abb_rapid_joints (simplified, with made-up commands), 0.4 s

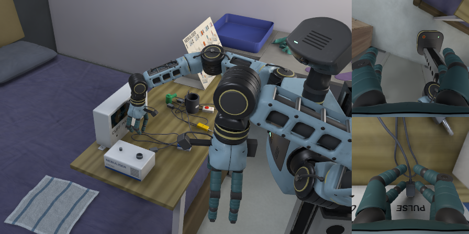R joints 95 37 -116 61 104 -70 -47, 597 -312 52, 3 -1 -100, 38 92 0, 10, tips 19 -13 131, 19 13 131, -19 16 132, -19 -15 132. L joints 17 139 11 101 -36 104 -74, 322 349 437, 0 0 -100, 0 -100 0, 112, tips 19 66 131, 19 -66 131, -19 -66 131, -19 66 131. Torso joints 683. Base. Camera 404 812 932, 2 -81 -58, -100 -6 4
T_ROB_R: MoveAbsJ [94.9,37.5,-116.0,60.6,103.9,-70.4,-47.2], v10, fine, tool0;
T_ROB_R: g_MoveTo 10.0;
T_ROB_R: Set_thumb [19.0,-13.3,131.4];
T_ROB_R: Set_index [18.6,12.9,131.1];
T_ROB_R: Set_middle [-18.6,15.6,131.6];
T_ROB_R: Set_ring [-18.6,-15.2,131.6];
T_ROB_L: MoveAbsJ [16.7,138.6,10.8,101.5,-35.9,104.4,-73.8], v10, fine, tool0;
T_ROB_L: g_MoveTo 111.7;
T_ROB_L: Set_thumb [18.6,66.1,131.1];
T_ROB_L: Set_index [18.6,-66.1,131.0];
T_ROB_L: Set_middle [-18.6,-66.1,131.0];
T_ROB_L: Set_ring [-18.6,66.1,131.0];
Set_torso [683.3];
Set_base [0.0,0.0,0.0];

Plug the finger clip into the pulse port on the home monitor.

T_ROB_R: MoveAbsJ [95.8,39.0,-117.2,64.5,99.6,-66.0,-43.7], v40, fine, tool0;
T_ROB_R: g_MoveTo 10.2;
T_ROB_R: Set_thumb [19.0,-13.5,131.5];
T_ROB_R: Set_index [18.6,12.9,131.0];
T_ROB_R: Set_middle [-18.6,0.4,126.7];
T_ROB_R: Set_ring [-18.6,-1.2,126.6];
T_ROB_L: MoveAbsJ [16.3,138.7,11.0,101.3,-35.9,104.3,-73.9], v10, fine, tool0;
Set_base [-0.1,-0.1,0.0];
